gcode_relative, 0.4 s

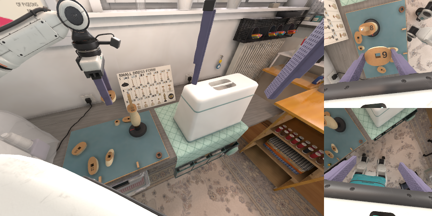R 371 -36 516, 0 0 -100, 0 -100 0, 128. L 407 365 349, 0 0 -100, -78 -63 0, 76. Base. Camera 147 28 632, 67 25 -70, 35 -94 0

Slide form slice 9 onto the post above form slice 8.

T2 G91 G1 X5.5 Y-2.4 Z6.1 A-0.6 B0.3 C2.1 S71.6
